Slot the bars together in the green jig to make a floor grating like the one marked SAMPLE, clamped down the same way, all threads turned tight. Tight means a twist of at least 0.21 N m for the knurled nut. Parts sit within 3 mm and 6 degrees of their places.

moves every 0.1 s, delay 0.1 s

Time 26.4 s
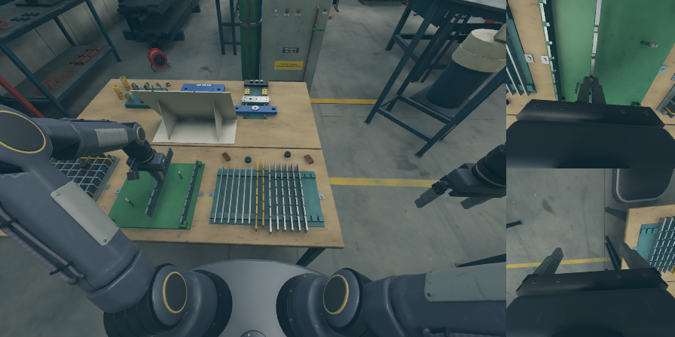C553 R624618311500600500400500502110e580533252 L405654354501600504400500502005e414546292

L444498501
L444498501
L447499501501500500500
L447500501
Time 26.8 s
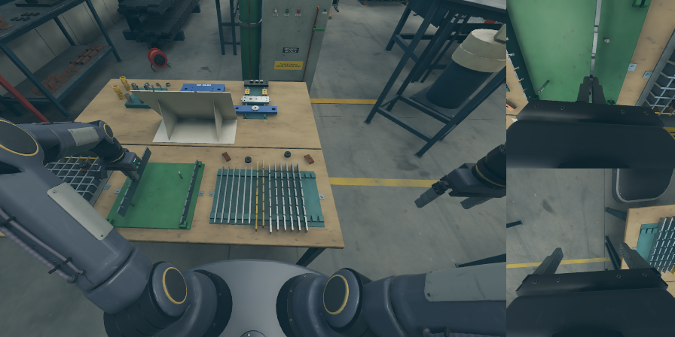C553 R624618311500600500400500502110e580533252 L382655355501600504400501502005e406551293

L451507501501499501500
L460516501501499501500
L478522500
L492521499
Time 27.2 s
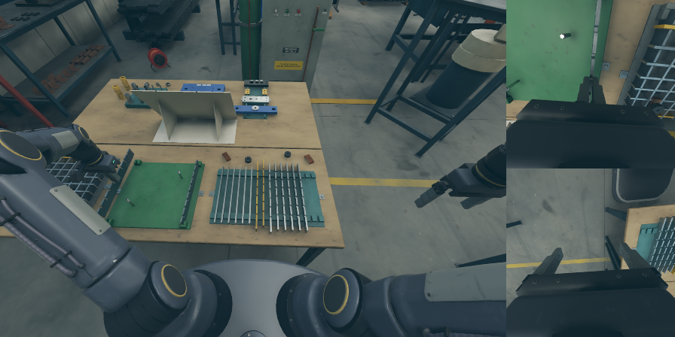C553 R624618311500600500400500502110e580533252 L365661355501600505400501502005e399559297

L500512499
hold
hold
hold
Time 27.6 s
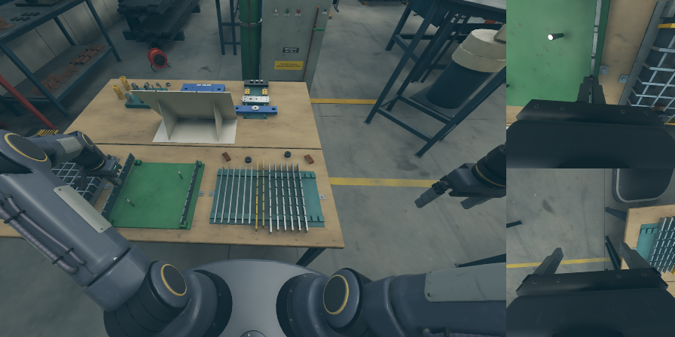C553 R624618311500600500400500502110e580533252 L365665355500600505400500501005e398561298

hold
hold
hold
L502497499
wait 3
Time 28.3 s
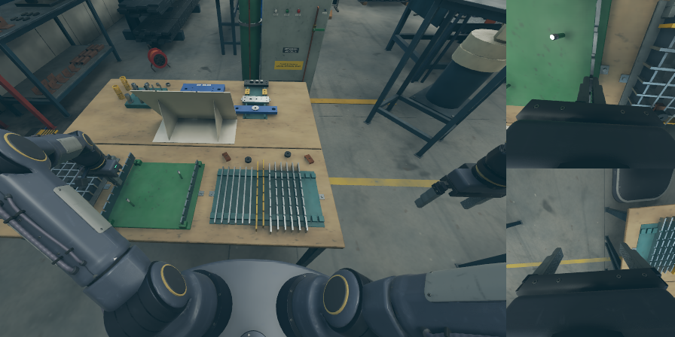C553 R624618311500600500400500502110e580533252 L365665355500600505400500501005e399561298

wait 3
L500501499
L500503499
L501503499
L502501500
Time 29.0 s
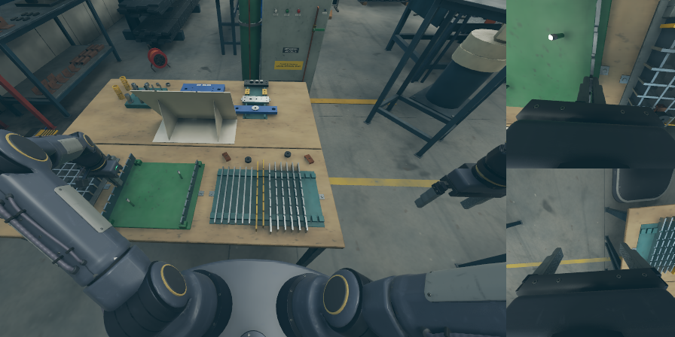C553 R624618311500600500400500502110e580533252 L365666355500600504400500501005e398561298

L503500500501501500500
L503500499
L501501496499500500500
L501503495
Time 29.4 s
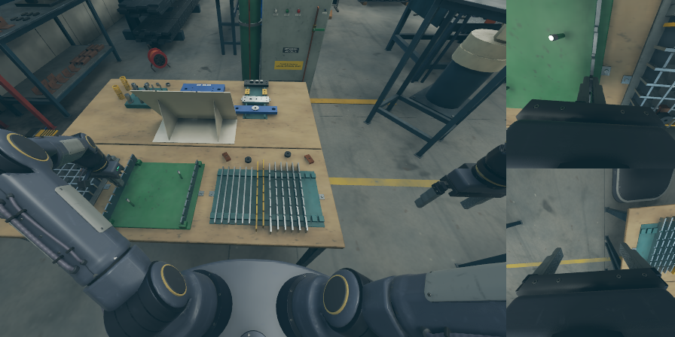C553 R624618311500600500400500502110e580533252 L366667355500600505400500502005e398561298

L500503496498500500500
L499501498
L498501498498499500500
L498502498
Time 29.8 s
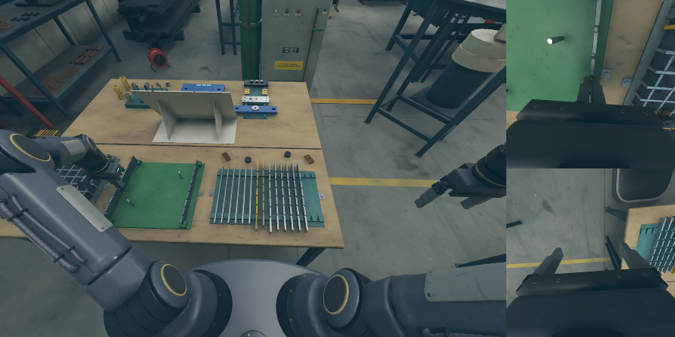C553 R624618311500600500400500502110e580533252 L365669354500600503400500502005e398563299

L499503499
L501503500499500500500
L501505500
L501507500
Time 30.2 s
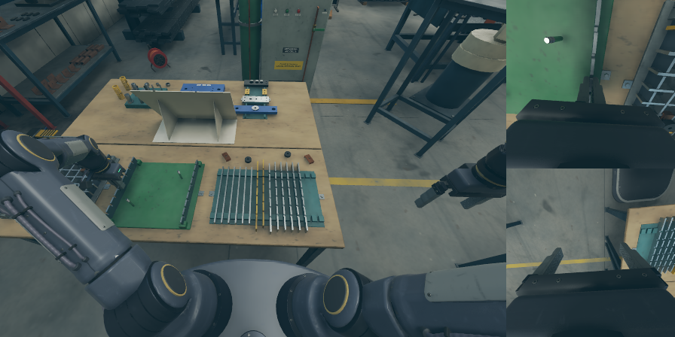C553 R624618311500600500400500502110e580533252 L365671354500600501400500502005e398564301

L500505500
hold
hold
hold
L500502500500500500512
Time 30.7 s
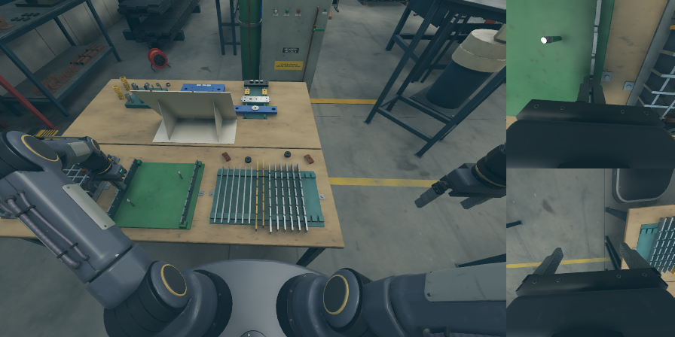C553 R624618311500600500400500502110e580533252 L365673355500600500400500502005e397565302

hold
hold
hold
hold
hold
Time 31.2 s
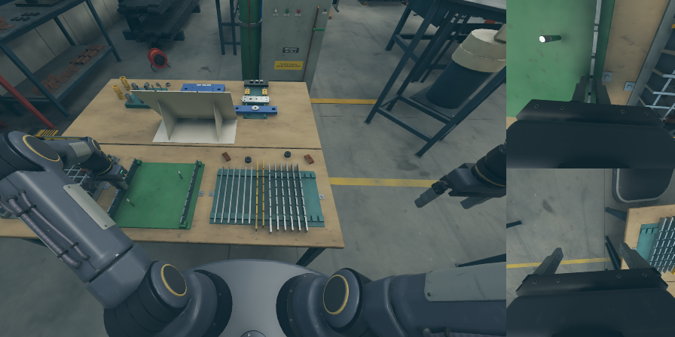C553 R624618311500600500400500502110e580533252 L365673355500600500400500502017e397566302

hold
hold
hold
L501486499
L504473499
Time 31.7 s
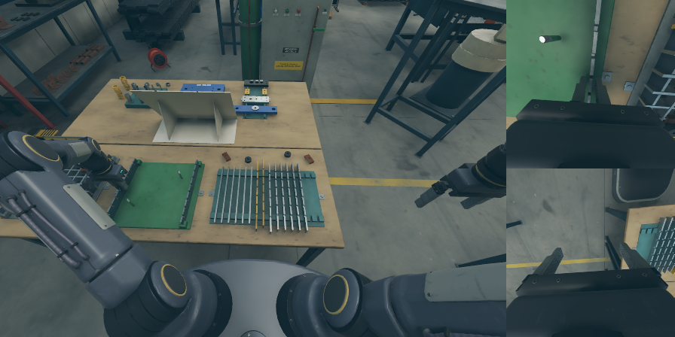C553 R624618311500600500400500502110e580533252 L365673355500600500400500502017e398565301

L517468497
L532473495
L545483494
L551494493
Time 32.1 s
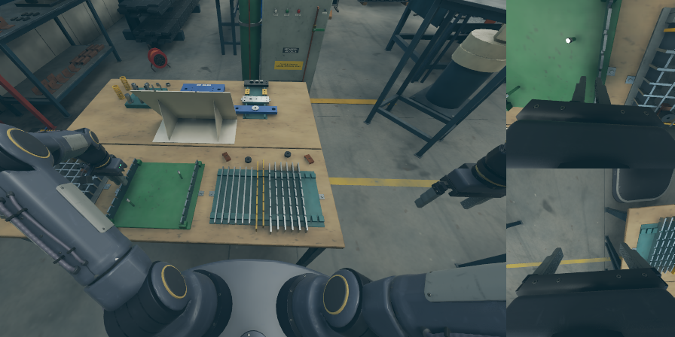C553 R624618311500600500400500502110e580533252 L375661354500600501400500502017e404555297

L553499492500500500500
L553499492e515486494
L553499493
L553499493
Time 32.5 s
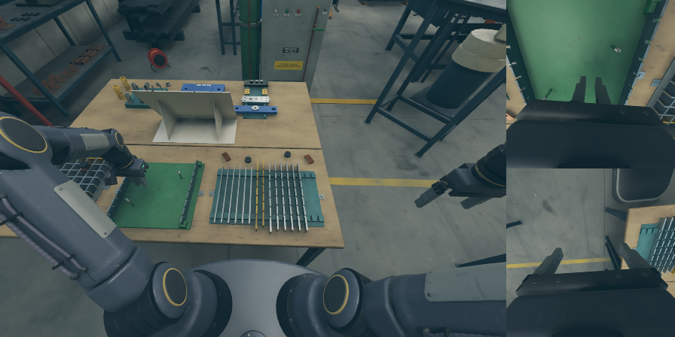C553 R624618311500600500400500502110e579533252 L397660351500600501400500502017e411548294

L554499492
L553499492
L553500492
L553500492
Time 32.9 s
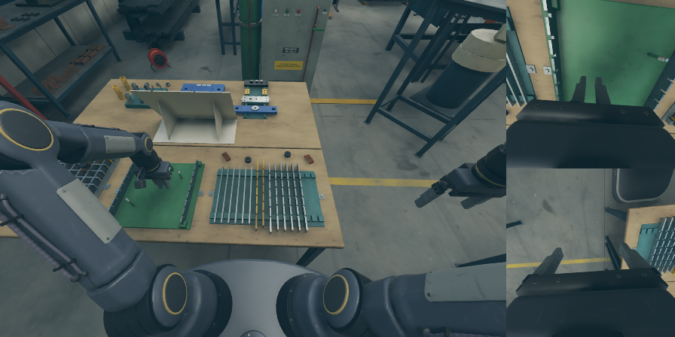C553 R624618311500600500400500502110e579533252 L421660348500600501400500502017e420544295

L552499493
L554499493
L553500492
L553500492
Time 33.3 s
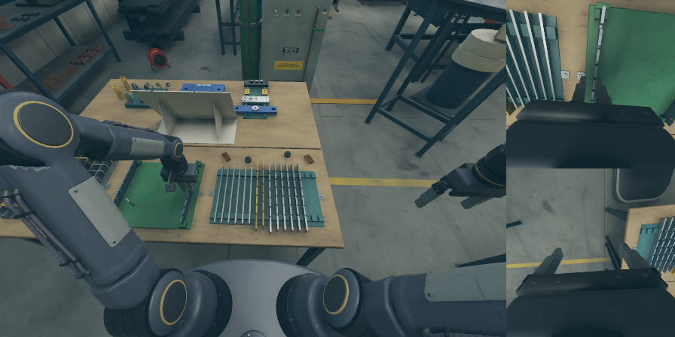C553 R624618311500600500400500502110e579533252 L444660346500600501400500502017e429542298

L553499493
L552499493
L552500492
L552500492
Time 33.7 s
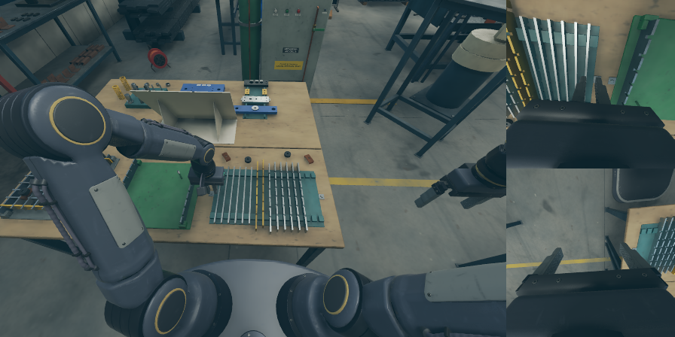C553 R624618311500600500400500502110e579533252 L464660344500600501400500502017e437542300

L553499492
L553499493
L553500493
L552500493
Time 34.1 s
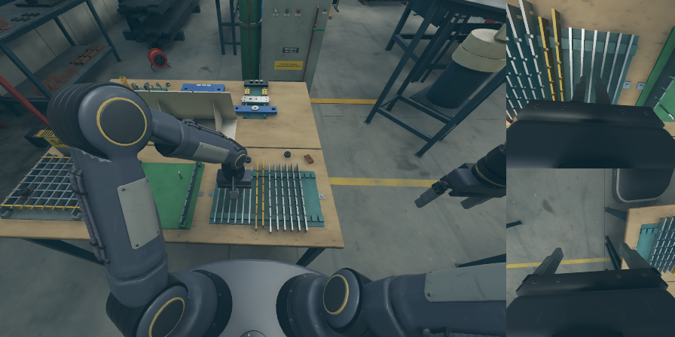C553 R624618311500600500400500502110e579533252 L489660341500600501400500502017e454543304

L553499492
L552499492
L552499492
L551499493e531513504
